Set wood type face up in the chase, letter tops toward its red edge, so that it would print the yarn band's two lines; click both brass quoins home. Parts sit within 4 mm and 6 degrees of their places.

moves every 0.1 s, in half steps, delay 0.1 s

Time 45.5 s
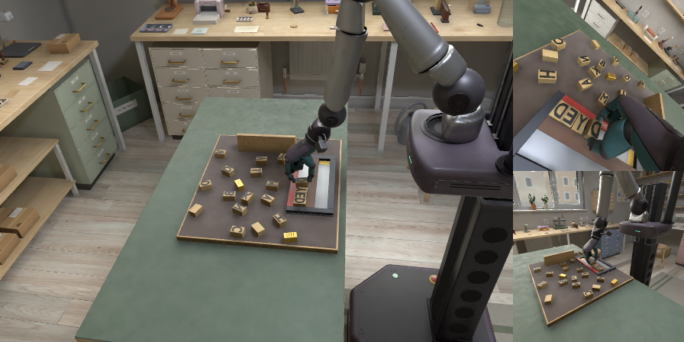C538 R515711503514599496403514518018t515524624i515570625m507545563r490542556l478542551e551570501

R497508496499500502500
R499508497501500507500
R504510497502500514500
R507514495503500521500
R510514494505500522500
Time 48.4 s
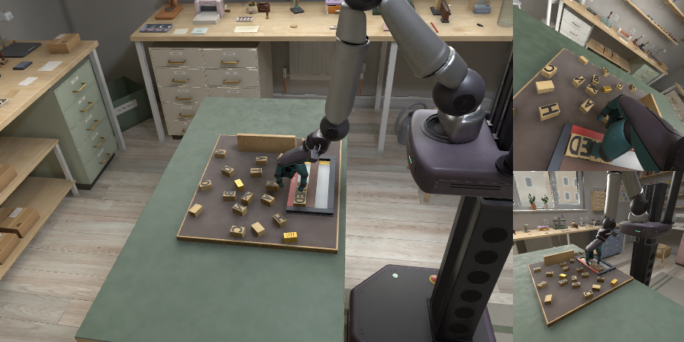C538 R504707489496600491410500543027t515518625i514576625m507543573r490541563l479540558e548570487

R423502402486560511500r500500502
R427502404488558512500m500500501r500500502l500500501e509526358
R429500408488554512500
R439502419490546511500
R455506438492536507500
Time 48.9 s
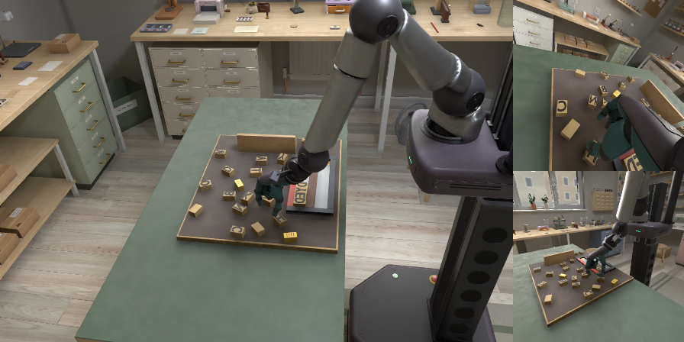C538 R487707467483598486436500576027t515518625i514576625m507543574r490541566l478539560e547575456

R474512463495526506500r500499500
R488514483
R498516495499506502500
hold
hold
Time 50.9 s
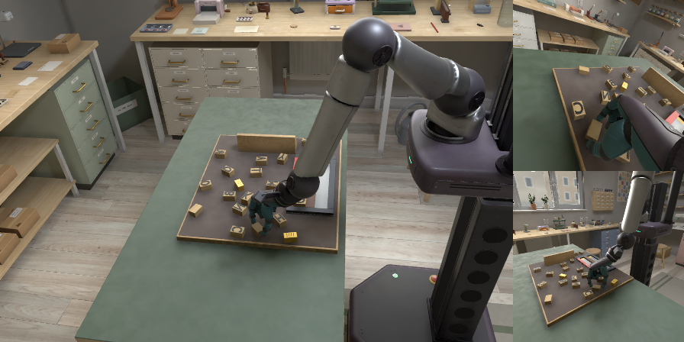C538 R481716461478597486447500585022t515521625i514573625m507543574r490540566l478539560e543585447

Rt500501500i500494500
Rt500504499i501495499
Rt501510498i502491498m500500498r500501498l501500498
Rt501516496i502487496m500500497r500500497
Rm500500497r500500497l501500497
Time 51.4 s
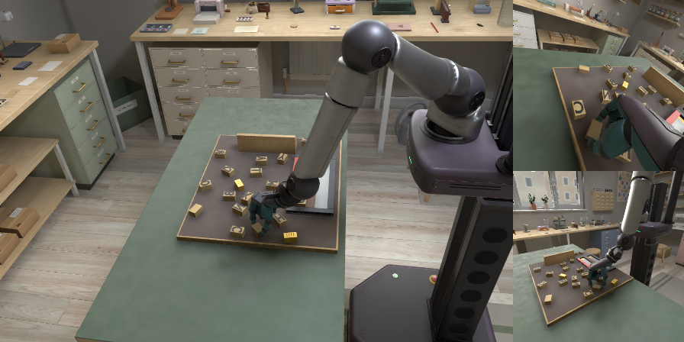C538 R481716461478597486447500585018t515523624i515569625m507543573r490540565l479539558e542586447

Rt501515497i501486497m500500497r500500497
Ri502485497m500500497r500500497l501500498
R504496502m500500497r500500497l500500498
R504476502
R505454504500498500500m500500497r500501497l500500498
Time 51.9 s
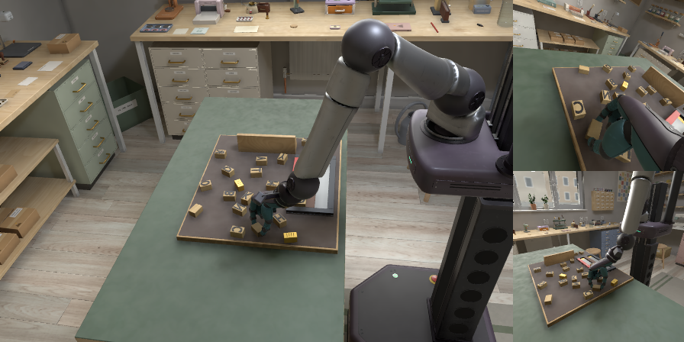C538 R481716461478597486447500585018t515524624i515569626m507543568r490540560l479539555e542586447

R515446520498490499500
R529454541498480499500i502486496m500500497l500501498
R542472560496472498500m500500497r499501498l500501498
R550488571495468496500e502460588
R555500578495466496500m500501499r500501499l500501499e491464629
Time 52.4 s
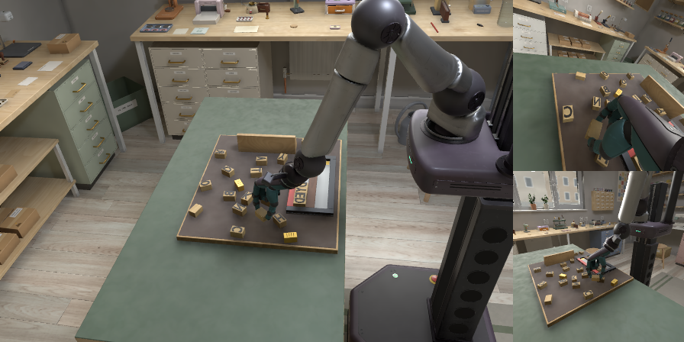C538 R486707467480597483437501578018t515523624i515569625m507543564r490541557l479540552e547577453

R561502585494460495500e491468665
R566502592494454495500m500502499r500502499l500501499e505474685
R571500597494450495500
R572500599495448493500
R572500599495448493500
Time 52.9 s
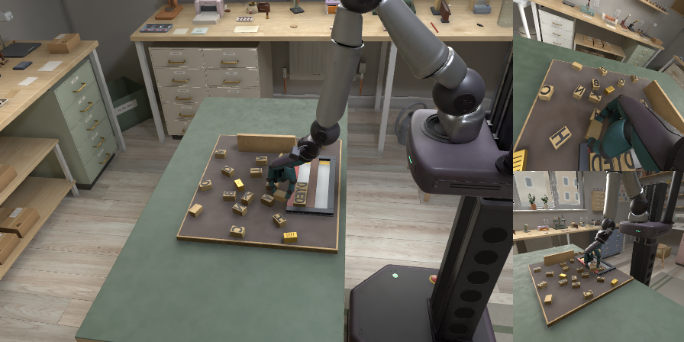C538 R500707486492596475417507555019t515523624i515569625m507545562r490543556l478542551e546571487

R570500599496450494500
R567502595496452494500e597506665
R556506581498460495500
R543512563498470495500
R526520537499482497500t502515497
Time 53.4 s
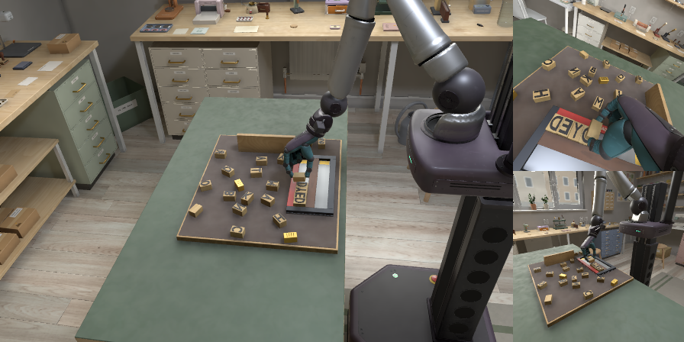C538 R514707506506596472404513523019t515523624i515569625m507546562r490543556l478542551e562572524

R512526517
R505524503
R503518499
R501508498
hold
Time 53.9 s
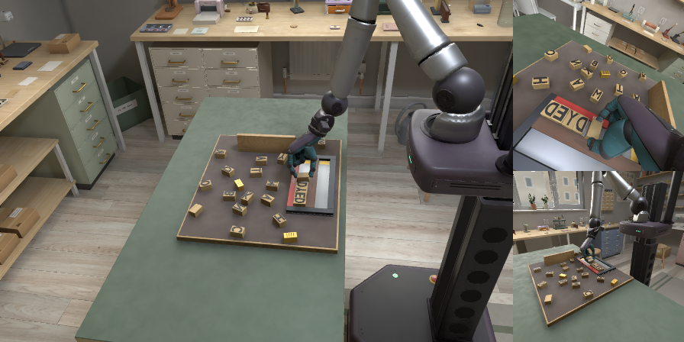C538 R516711509508596472403514518019t515524625i515569625m507546562r490543556l478542551e566576533

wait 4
R501502498
hold
hold
hold
R501502498
R499504497503498499500
R497508496
R498510495
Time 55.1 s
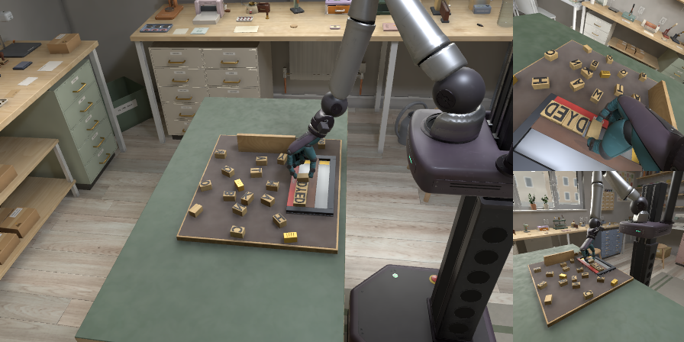C538 R516711509508596472403514518019t515524625i515569625m507546562r490543556l478542551e565577533

R495508496
R495508496
R497508496501500507500
R504510495502500514500
R507510495504500520500
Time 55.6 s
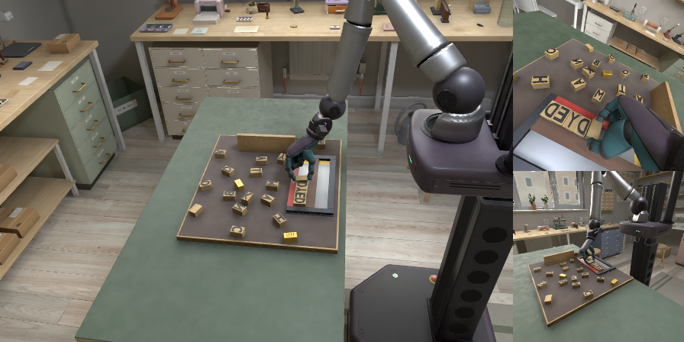C538 R515713508509596473402514517019t516523625i515569625m507546562r490543556l478542551e562578531

R510510494505500522500
R507508495503500517500
hold
hold
hold
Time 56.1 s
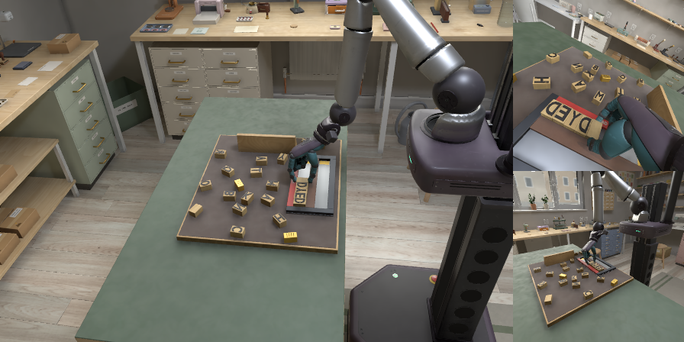C538 R516714507496597475401500517019t516523625i515569625m507546562r490543556l478542551e560580532

Rt501512497i501490498
Rt500504499i500497499
Rt500499500i500501500
Rt500496500i500503500
Rt500496500i500503500
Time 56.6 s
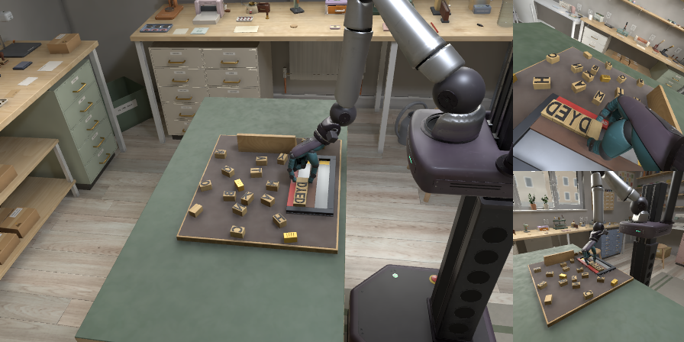C538 R516714507496597475401500517021t516522624i515571625m507546562r490543556l478542551e560580532

hold
Rt500497500
hold
Rt500497500
Rt500497501
R503500499i501500500
R503482499
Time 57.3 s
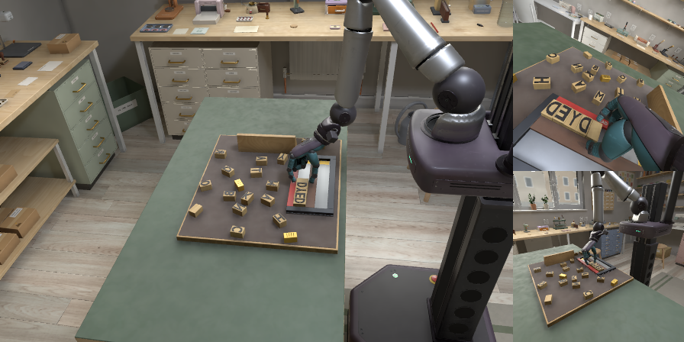C538 R516714507496597475401500517026t516518625i515573625m507546562r490543556l478542551e560581532

R500466500500502500500t499496500i500502500m500499502r500499502l500499501
R479458507504506500500t500499499m500499506r500498504l500499504
R453466515507512499500t500501499r500497505l501498506
R416480526510520498500i500501500m499500506r500499506l500500504
R387492536513528495500m499500505l500500503
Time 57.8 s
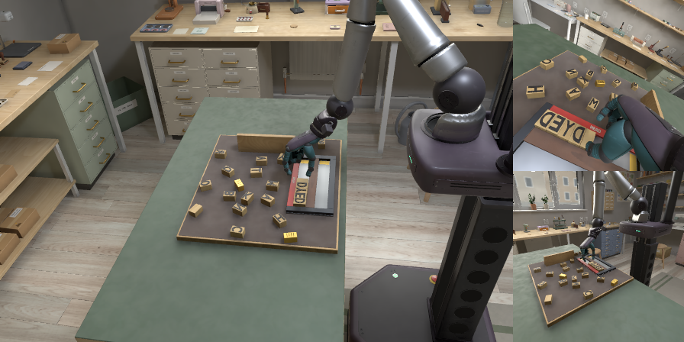C538 R511708509495597478402500522028t516516624i515575625m507544568r490541560l478540555e562575527

R367498544516534494500t499501500m500499505r500501503
R356500545519538494500r500500502l500500502
R353500546519538494500r500500502l501500501
R353498546519538494500m500500501l501500501
R360498545517536493500r500499501
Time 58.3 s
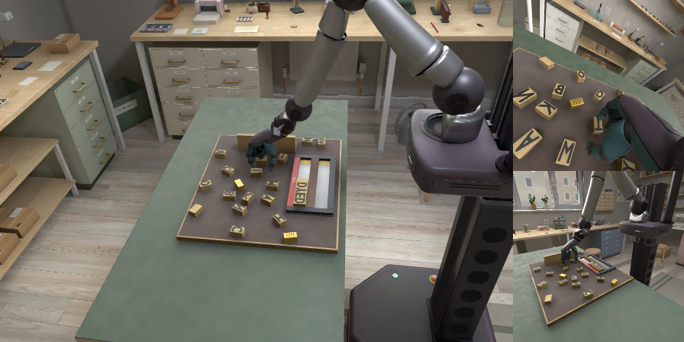C538 R482708519496599490411501546027t515518624i515575625m506543574r490541565l478540558e546576506

R372498540516532494500l500499501
R397500530512526495500
R425504521511518496500
R460510514
R485516508
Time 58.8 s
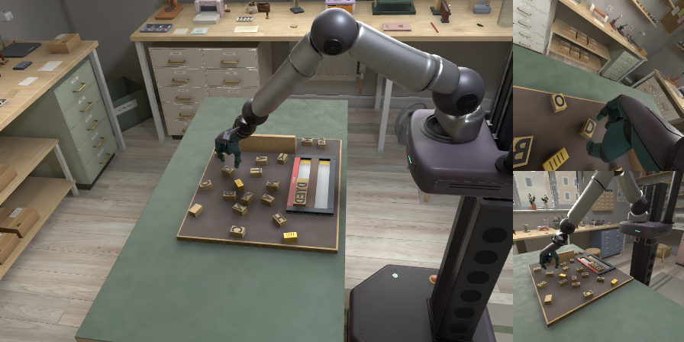C538 R458708526500600499422501563027t515518624i515575625m506543574r490540566l478539559e531590479

hold
R501508503
hold
hold
hold
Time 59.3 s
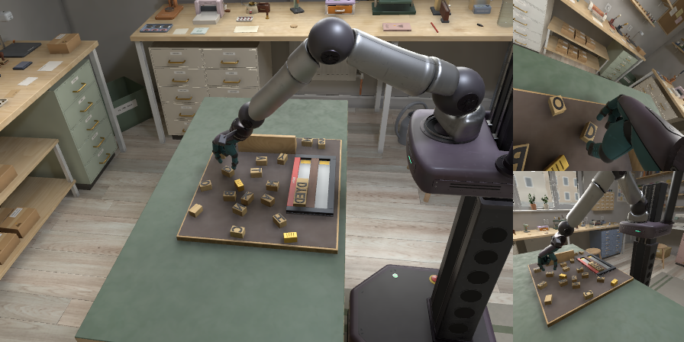C538 R457709527500600500423500564027t515518624i515575625m506543574r490540566l478539559e529594476

hold
hold
R504500502
hold
R503500504
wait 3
R504518502500502500500
R505532504
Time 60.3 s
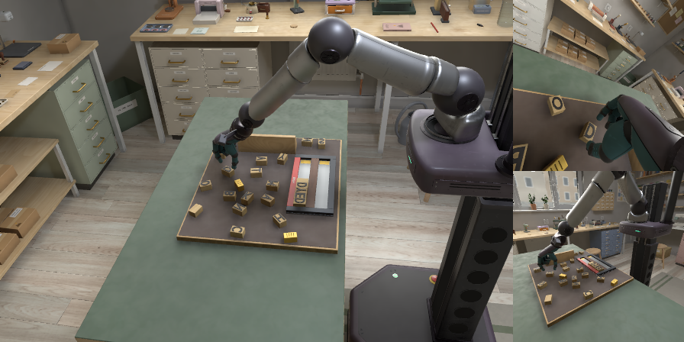C538 R457709527500600500423500564027t515518624i515575625m506543574r490540566l478539559e529594477

R504538502
R503530504t500505500i500496500
R502518501
Ri500496500
R502502501t500504500i500496500
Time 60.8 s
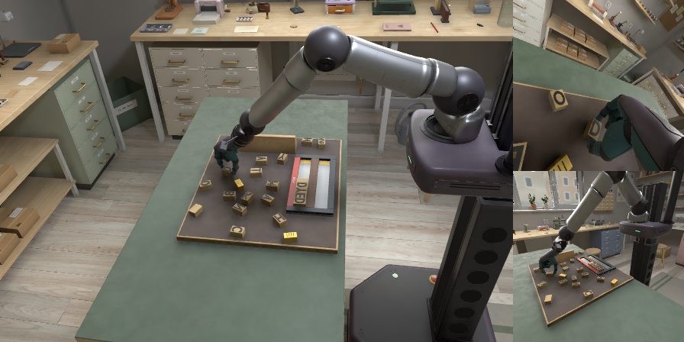C538 R457716528500600500423500564021t515522624i515572625m506543574r490540566l478539559e527599477

Ri500496500
Rt500501500i500499500
Rt501506499i501494499m500500498r500500499l501500499
Rt501511497i501488497m500500497r500500497l501500497
Rt501513497i501486497m500500497
Rt501514497i502486497m500500497r500500497l501500497
R502498501i502486497m500500497r500500497
R502476501m500500497r500500497l500500498
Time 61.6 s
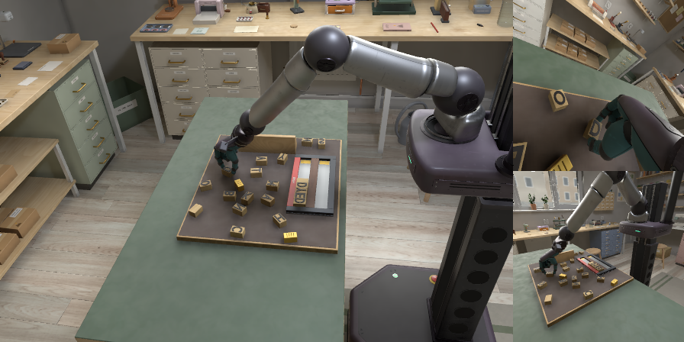C538 R457716528500600500423500564018t515524624i515570625m506544571r490540563l479539556e527599477

R504454500498504499500m500500497r500500497l500500498
R514444498498516499500
R529456494498534499500m500500497r500501497l500501498
R549474491497558496500
R564488487497578496500m500500497
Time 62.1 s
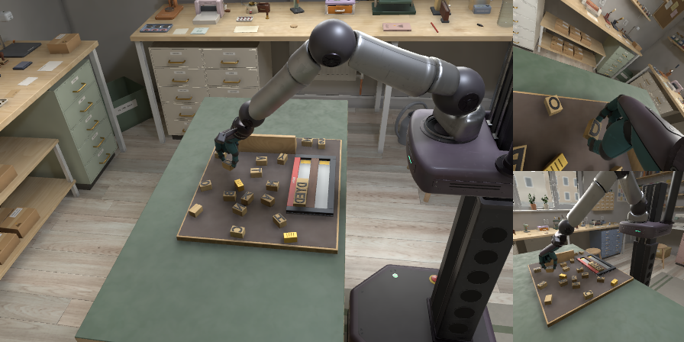C538 R459708527500600499429501570018t515524624i515570625m507544566r491540559l479540553e530594471

R574496485496592498500m500501498r499501499l500501499e515564365
R579498483496598498500
R583500485496602498500
R585500486496602498500r500502499l500501499
R586502484496604500500
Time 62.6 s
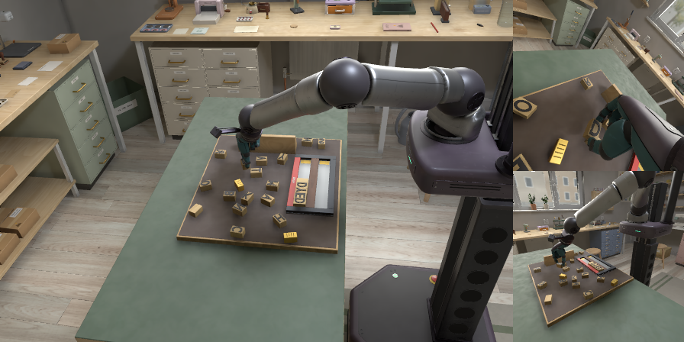C538 R474706524500600495486505599018t515524624i515570625m507545563r490541557l478541552e533606445

R586502484496602500500
R586502484495604502500
R588504485495602502500
R588502485495604502500e492506512
R588504483495602502500e490502515
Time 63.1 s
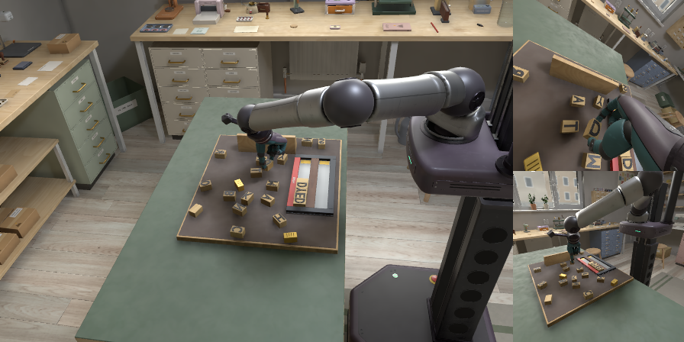C538 R490706520495600494552508585018t515524624i515570625m507545563r490543556l478542551e534612440

R587502482495604502500e490496520
R587502482496602505500e491488522
R581502484496596505500
R574504485498586504500
R559508489499568502500
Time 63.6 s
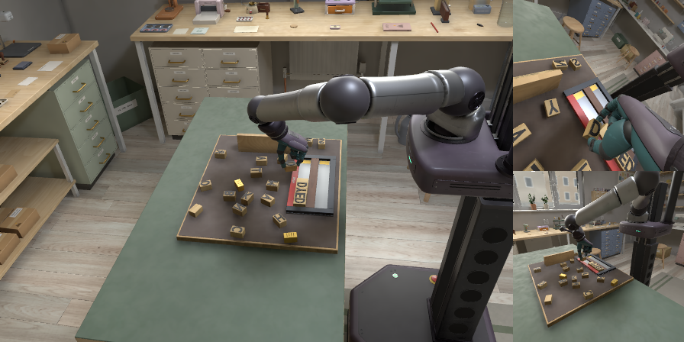C538 R510706516487599498598513517018t515524624i515570625m507545563r490543556l478542551e532611443

R542514492499550502500
R526522497497530501500
R513526500
R506524501
R502516501
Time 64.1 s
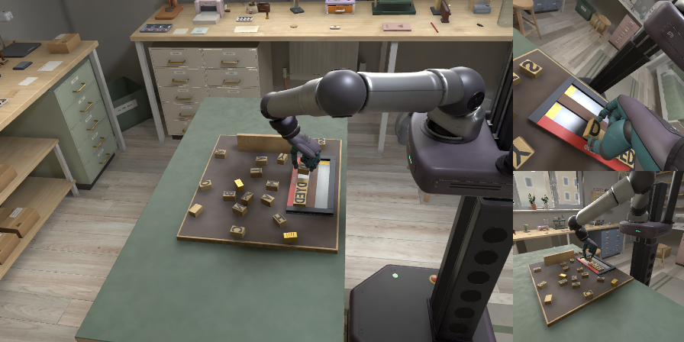C538 R518709514486599502597514482018t515524624i515570625m507545563r490543556l478542551e531610446

hold
hold
hold
R498502499502498501500
R497504496
R496506494503498499500
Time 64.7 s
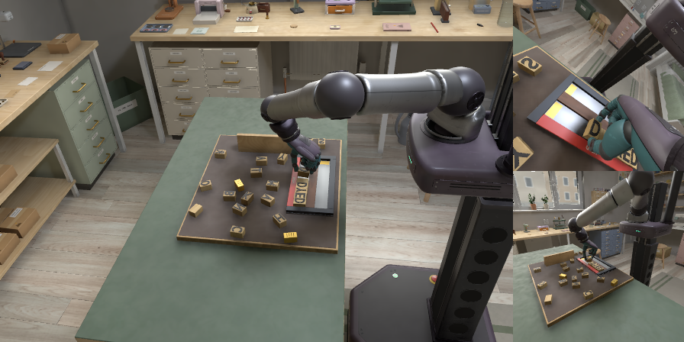C538 R518711514486599503597514482018t515524624i515570625m507545563r490543556l478542551e530612447

R500508496
R504508495
R508508497
R504510497498500495500
R499512497497500488500e492526503
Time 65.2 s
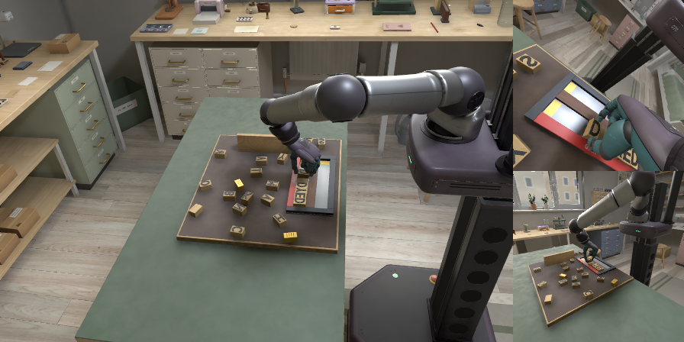C538 R518712513487599503598514483018t515524624i515570625m507545563r490543556l478542551e531612445

R494514499496502480500e486532515
R491514500497500479500e485536517
R495510502497500483500
hold
hold
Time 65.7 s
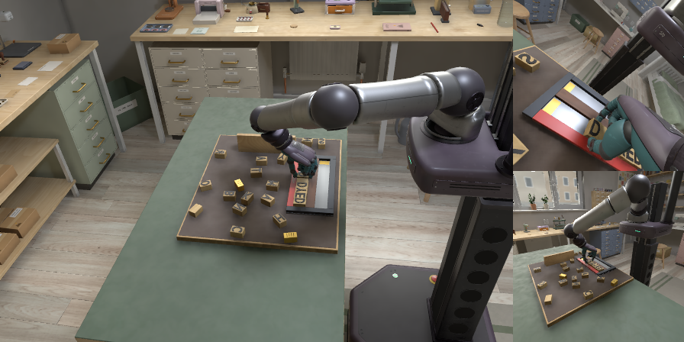C538 R517714512500600501598500483018t515524624i515570625m507545563r490543556l478542551e528619448

hold
Rt500510498i501490498
Rt500503499i500496499
Rt500499500i500501500
Rt500497500i500503500
Rt500497500i500503500
hold
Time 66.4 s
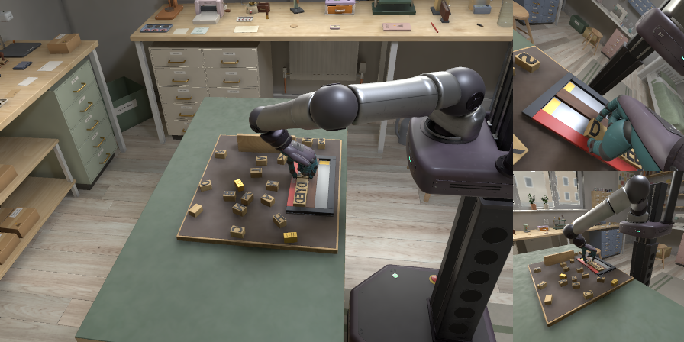C538 R517714512500600501598500482021t515522624i515572625m507545563r490543556l478542551e528619448

Rm500499503r500499502l500499502
Ri500501500m500500506r500499504l500499503
R502498501t500499500i500501500m500500506r500497505l501498506
R502482501m500500506r500499506l500499504
R500464500500498500500t500498500i500502500m500499505l500500502
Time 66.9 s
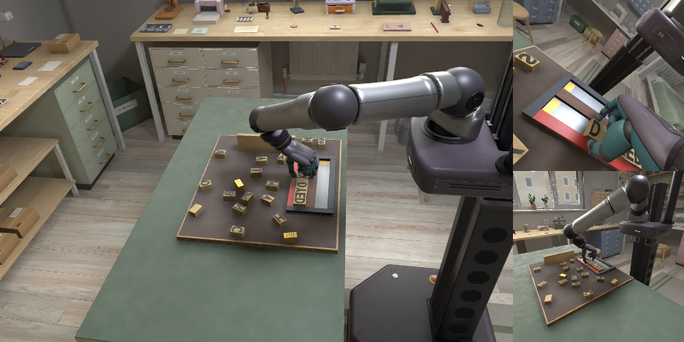C538 R517714512500600501598500482024t515520624i515574625m507544568r490541560l478541554e528619448

R491460496500484500500r500501503l500500502
R479468488500466500500i500501500m500500502r500500502
R464482478500440500500
R450492469500420500500r500499501l501500501e533498436
R442498463500406500500e540504426
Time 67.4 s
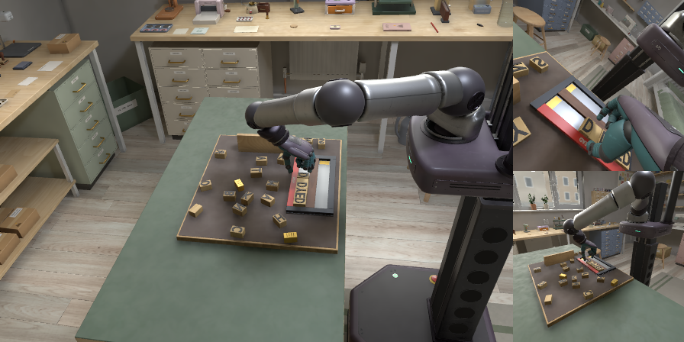C538 R514707510500600501600500499027t515518624i515576625m507543574r490541565l478540558e531615444

R437502460500398500500r500500501
R437502460500396500500l500499501
R435502460500394500500
R435500460500394500500
R435500460499394502500
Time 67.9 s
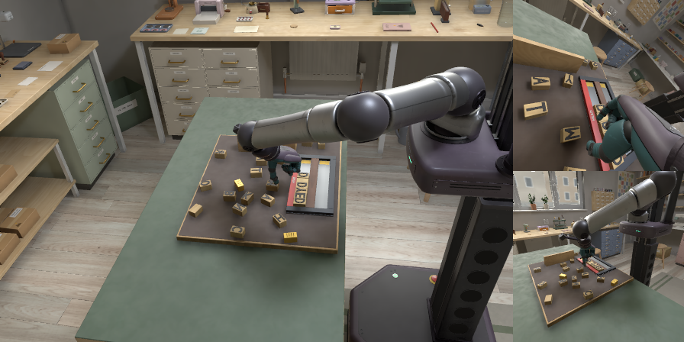C538 R500707502500600500573500568027t515518624i515576625m507543574r490540566l479539559e540615429

R435500460499396502500
R435502460500396500500
R434502461500396500500
R436502462500394500500
R436500462499394502500
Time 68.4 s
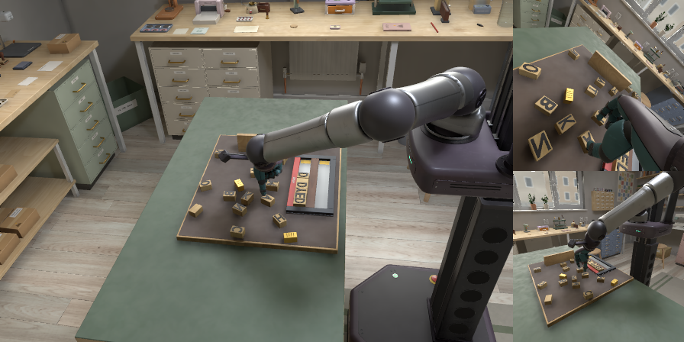C538 R485707492500600500503500600027t515518624i515576625m507543574r490540566l479539559e548609422

R437500460499396502500
R441500462499402502500
R447502467499412502500
R459504475499430502500
R470506483499448502500
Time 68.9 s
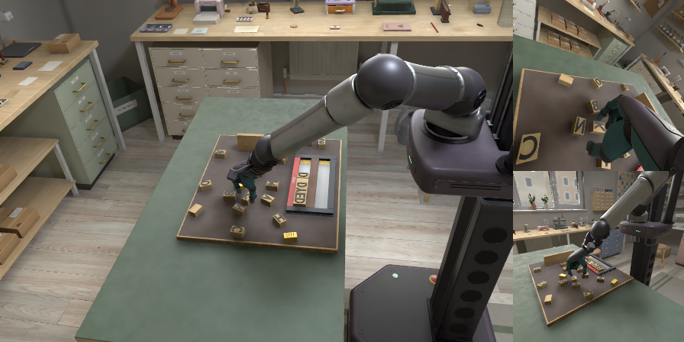C538 R471707484501600500433501574027t515518624i515576625m507543574r490540566l479539559e546595432

R484510492499472502500
R494514499499488502500
R499512502
R502508501
hold
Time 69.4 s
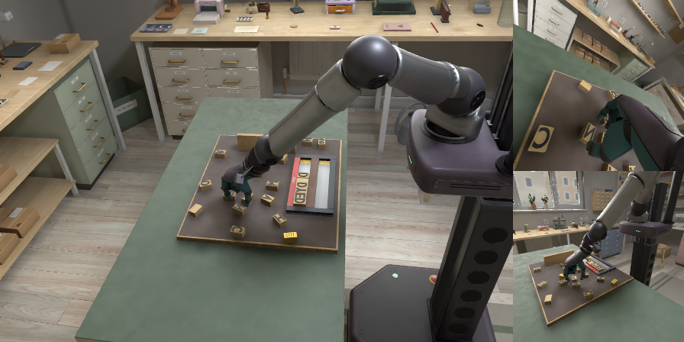C538 R467709481501600500417500556027t515518624i515576625m507543574r490540566l479539559e542592441

hold
R505508503
R508516502
R508524502499502502500
R506526501
R504526502
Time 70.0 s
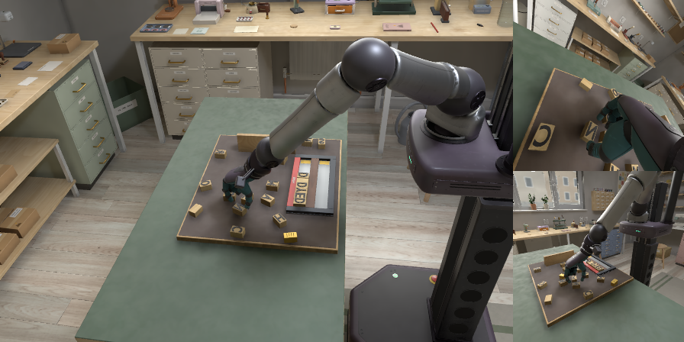C538 R468712481500600500418500557027t515518624i515576625m507543574r490540566l479539559e542593440

R502522501
hold
hold
R502502501
Rt500504500i500495500
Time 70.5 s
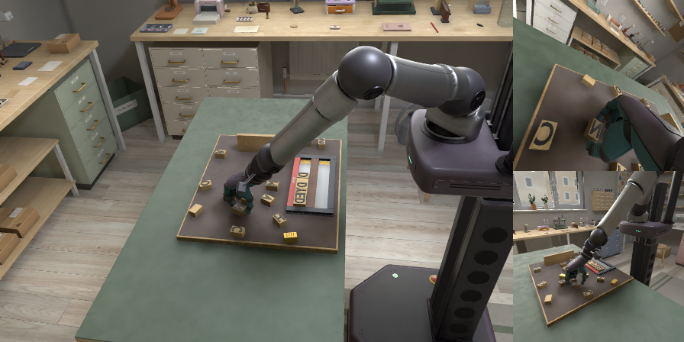C538 R468716481500600500418500557027t515518624i515576625m507543574r490540566l479539559e540596440

hold
Rt500504500i500495500
Rt500504500i500495500
Ri500495500
Rt500502500i500497500
Rt501507499i501492498m500500498r500500498l500500499
Rt501513497i502487496m500500497r500500497l501500497
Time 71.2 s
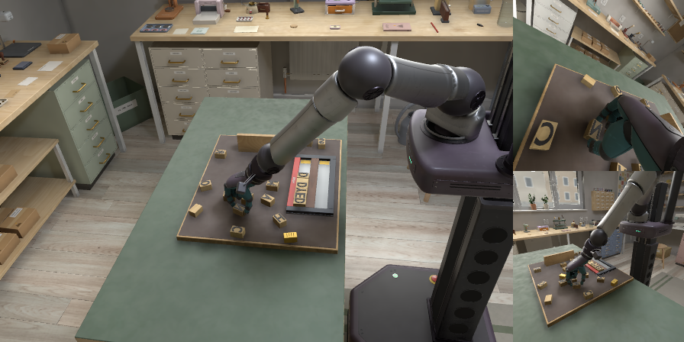C538 R468716481500600500418500557020t515522624i515570626m507543574r490540566l479539559e540596440

Rt501514497i502487496m500500497r500500497
Rt501515497i502486497m500500497r500500497l501501497
R502496501m500500497r500500497
R502476501m500500497r500500497l500500498
R505452504500498500500m500500497r500500497l500500498
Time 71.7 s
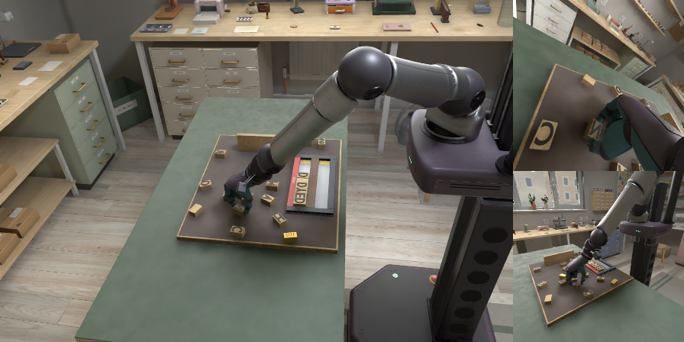C538 R468716481500600500418500557018t515523624i515569625m507544569r490540562l479540555e540596440

R517444515500496500500
R537454529499492497500m500500497r500501497l500501498
R562474550498486495500
R581488566496480494500
R596498576495476493500m500501498r499501499l500501499
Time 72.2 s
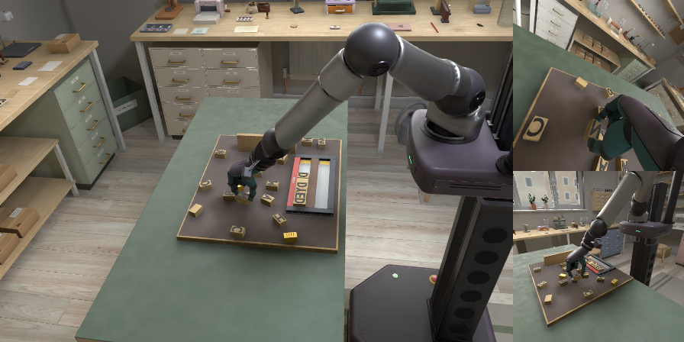C538 R473706485501600499416501554018t515523624i515569626m507544565r490541558l479541552e544585446

R602500579495476493500
R605500580495474493500
R605500580497474492500r500501499
R605500580497474492500
R604502579497476492500
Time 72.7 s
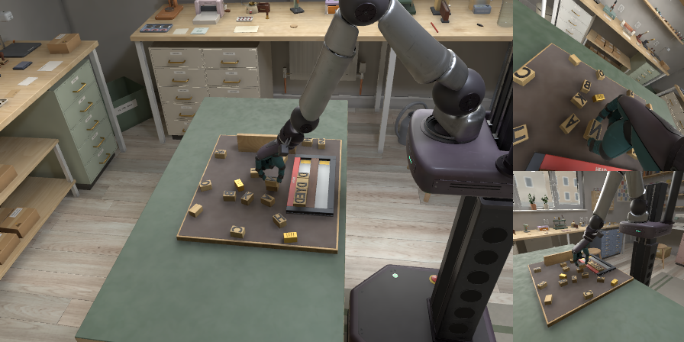C538 R494706502507600497407507537019t515523624i515569626m507545563r490542557l478542552e545572477

R598502577496476494500
R590502571496478494500
R573506556496484494500
R552512539498488495500
R530522521
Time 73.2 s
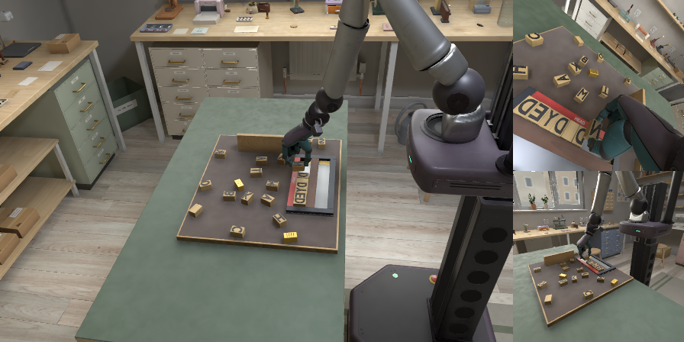C538 R515706518512599497403512521019t515523624i515569626m507545563r490542556l478542551e555567504

R514528509
R504524502
hold
R502506501
Rt502515496l500500499
